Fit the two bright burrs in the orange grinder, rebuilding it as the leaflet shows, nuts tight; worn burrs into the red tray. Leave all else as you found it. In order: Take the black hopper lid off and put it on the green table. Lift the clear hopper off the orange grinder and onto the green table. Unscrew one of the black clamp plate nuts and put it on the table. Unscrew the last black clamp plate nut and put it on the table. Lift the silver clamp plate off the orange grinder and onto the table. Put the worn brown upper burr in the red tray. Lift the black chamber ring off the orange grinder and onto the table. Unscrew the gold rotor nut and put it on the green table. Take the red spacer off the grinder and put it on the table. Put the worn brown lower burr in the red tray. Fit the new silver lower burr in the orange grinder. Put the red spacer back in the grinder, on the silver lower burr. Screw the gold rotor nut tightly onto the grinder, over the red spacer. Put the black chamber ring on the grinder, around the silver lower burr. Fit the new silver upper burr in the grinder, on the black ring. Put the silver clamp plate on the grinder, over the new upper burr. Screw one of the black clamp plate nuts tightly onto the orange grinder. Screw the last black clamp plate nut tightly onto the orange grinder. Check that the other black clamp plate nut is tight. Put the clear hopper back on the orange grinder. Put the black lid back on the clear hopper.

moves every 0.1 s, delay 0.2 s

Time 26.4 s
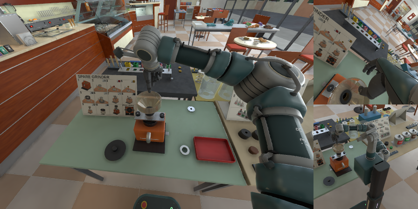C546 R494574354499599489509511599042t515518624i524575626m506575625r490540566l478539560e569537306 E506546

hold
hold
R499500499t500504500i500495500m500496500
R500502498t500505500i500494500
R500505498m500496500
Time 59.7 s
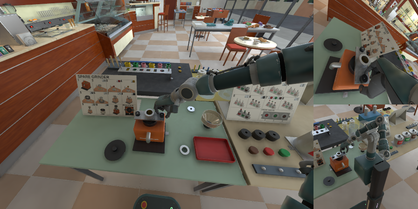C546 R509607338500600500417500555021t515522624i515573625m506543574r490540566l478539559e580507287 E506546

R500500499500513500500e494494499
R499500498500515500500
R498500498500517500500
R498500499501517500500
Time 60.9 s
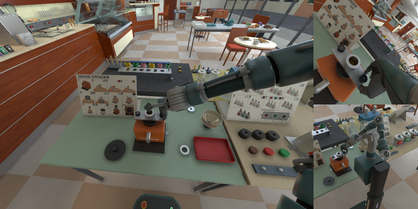C546 R509607338500600499491501600021t515522624i515573625m506543574r490540566l478539559e576514294 E506546

R498499499500558499500e464523525
R499500499500558499500e471532524
R499501499499558499500
R498501498499551499500e469515512
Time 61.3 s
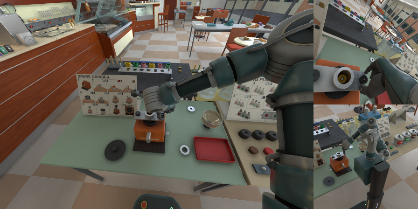C546 R509607338499600500566500575021t515522624i515573625m506543574r490540566l478539559e562522303 E506546

R497500498499541499500
R499499498500528499500
R499499499500517499500
R499500499500509500500
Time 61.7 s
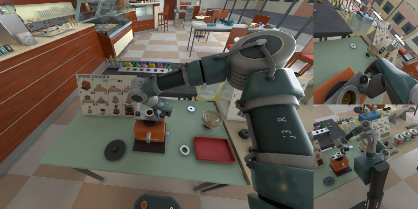C546 R509607337500600500598500518021t515522624i515573625m506543574r490540566l478539559e553526307 E506546

hold
hold
hold
Rt500506500i500494500
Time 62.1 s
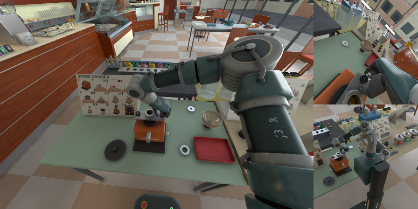C546 R509607337500600500600500506021t515522624i515573625m506543574r490540566l478539559e552527307 E506546

Rt500511500i500488500
Rt500511500i500488500
Rt500502500i500497500
Rt501507498i501493497m500500499r500500499l501500499
Rt502514496i503486495m500500497r500500497l501500497
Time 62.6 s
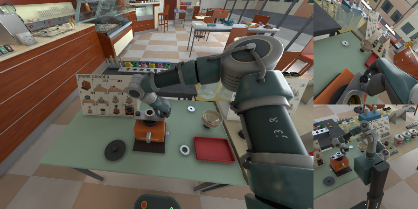C546 R509607337500600500600500506011t515528625i515565626m506543574r490540566l478539559e552527307 E506546

Rt502518494i503483494
Rm500500497r500500497
R500499499500493499500t502518494i502483494m500500497r500500497l500500498
R500499499500482500500m500500497l500500498e505492497
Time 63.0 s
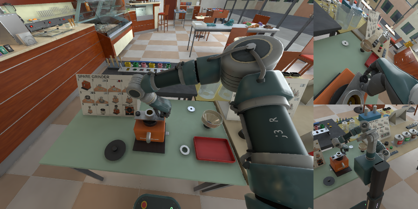C546 R509607337500600500600500507010t515529624i516564625m506543571r490540563l479539557e552527307 E506546

R500499499500467500500m500500497r500500497l500501498
R500499500500453500500m500500497r500500497l501501498
R500500499500444501500
R500499499500442501500m500500497r500501497l500501498e546503488
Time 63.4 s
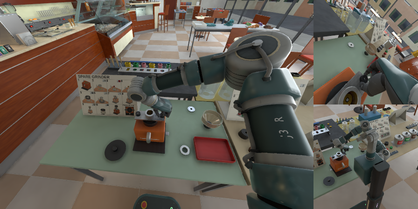C546 R509607337500600499592500538009t516530624i515564625m506543568r490540560l479540555e557524305 E506546

R500499500500442501500
R500500500500442501500e551505480
R499499499500442501500t499518495m500501498r499501499l500501498
R499500499500443501500e547504474
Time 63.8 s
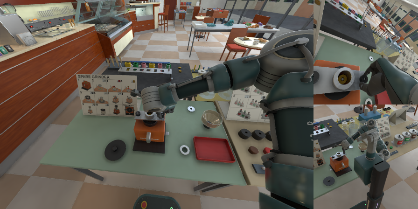C546 R509607338500600499535501594009t517529624i515564625m506543565r491541557l479541552e576524299 E506546

R499500499500447501500
R500500499500455501500m500501499r500502499
R499500499499461501500e516498487
R499500499499464501500
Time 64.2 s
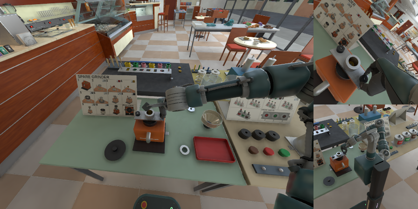C546 R509607337501600500460501591009t517530624i515564625m506544563r490542556l478542551e591525290 E506546

R499500500500467501500t498516495
R499499500500470501500e513522499
R498499500500471501500e517541502
R498499500500467501500e515555505
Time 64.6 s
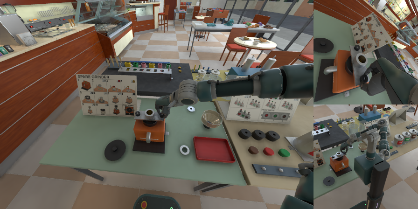C546 R509607337501600500421501561010t516530624i515565625m506545562r490543556l478542550e595527288 E506546

R498499500500461501500e506561509
R498499500500457501500e495559513
R498499500500451501500
R498499500500445500500
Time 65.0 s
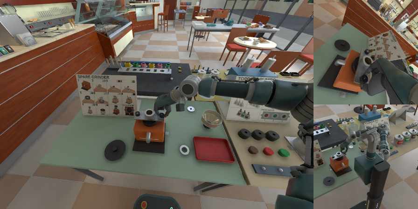C546 R509607338501600500402501517010t516530624i515565625m506545562r490543556l478542550e598549291 E506546

R498499500500442500500
R498499499500441500500e455506528
R498499499500441500500e450498527
R498499499500441499500e450492523
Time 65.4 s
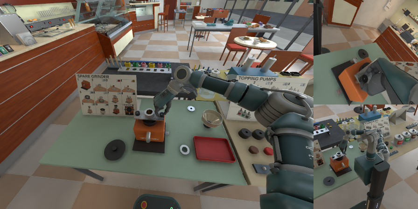C546 R509606338500600500416500445010t516530624i515565625m506545562r490543556l478542550e584556301 E506546

R498499499500442499500e450490520
R498499499500441499500
R499499499500441499500
R499499499500442499500
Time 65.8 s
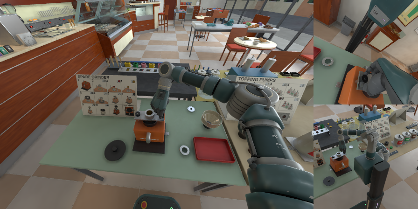C546 R509607337499600500483500401010t516530624i515565625m506545562r490543556l478542550e566555309 E506546

R499499499501451498500e471459503
R499499499501463498500e477459501
R500499499501476498500
R500499499500485499500
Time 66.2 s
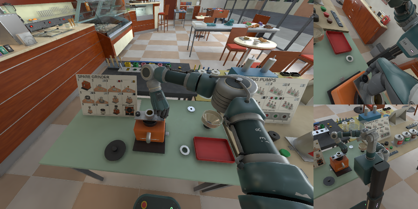C546 R509607337499600500554500416010t516530624i515565625m506545562r490543556l478542550e555543310 E506546

R500499499500492499500
R499499499
hold
Rt498517494i503482494
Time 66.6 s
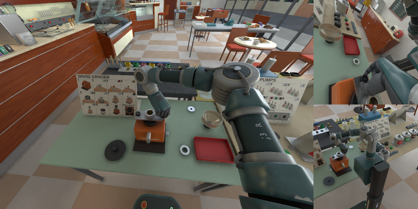C546 R509607337500600499569500428010t515530624i515564625m506545562r490543556l478542550e554542310 E506546

hold
hold
R499499499500501500500t500510497i502490497
R499499499500503500500t501501500i500499500
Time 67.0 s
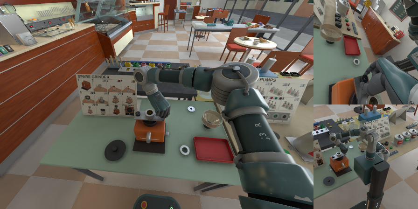C546 R509607337500600499569500427010t514530624i515564625m506545562r490543556l478542550e554542310 E506546

R499499499500512500500t501499500i500501500
R499499499501523500500t501499500i500501500e503504501
R499500499501538500500t501498500i500502500
R500499499500550499500t501498500i500502500e519505497
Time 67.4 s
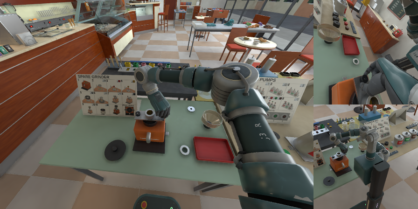C546 R509607337500600499560500420013t514528624i515566625m506545562r490543556l478542550e555543311 E506546

R500500499500557500500t500494500i500506500m500499504r500499502l500499501
R500499499500558500500i500504500m500499506r500498506l501498505e537504491
R499500499500558500500r500498504l500498504
R499499499500558500500t500498500m500500506r500497505l501498506e545498483
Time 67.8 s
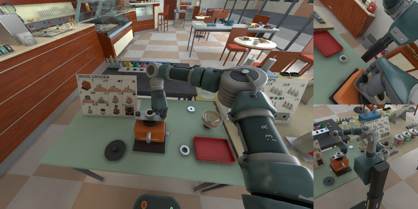C546 R509607337501600500495500400018t515524624i515571625m506545564r490543557l478542551e566545308 E506546

R499500499500559500500m500500506r500498504l500499504
R499499499501559500500l500499504e548491474
R499499498501558500500r500500502l500500502e543484472
R499499498501557500500m500500502r500500502
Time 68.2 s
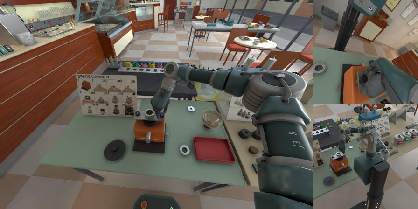C546 R509607337501600499423500436021t515522624i515572625m506544572r490539563l479539558e584543300 E506546

R499499499501554500500l501500501e525472475
R499500499501550501500r500501501
R499499499501540501500r500501501e499458485
R499500498501526500500
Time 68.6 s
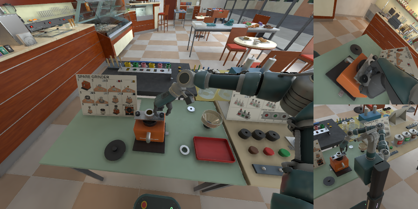C546 R509607338501600499400501500021t515522624i515572625m506544574r490539565l479539559e593536293 E506546

R499499499501516499500
R499500498500513499500
R499500499500512500500
R499500499501512500500
